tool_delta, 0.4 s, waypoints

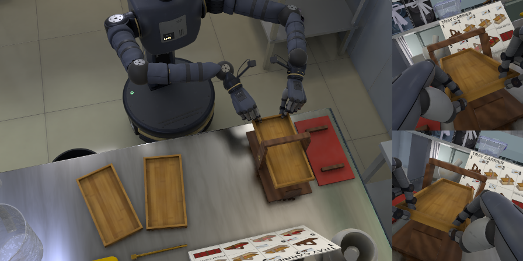R 255 1442 853, 51 80 -33, 19 -48 -86, 0, tips 16 40 123, 16 58 125, 7 45 62, -10 43 56, -22 42 51. L 348 1442 874, -32 80 -51, -18 48 86, 0, tips 17 -39 123, 16 -57 125, 6 -45 63, -10 -43 56, -22 -42 51. Base. Camera 2396, 1 87 49, 100 -1 0

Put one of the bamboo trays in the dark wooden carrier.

R499504502499500500500t501526487i507467481m500500500r500499500l500500500 L499496502502500499500t501474488i507533481r500500500l501501500 B500500500
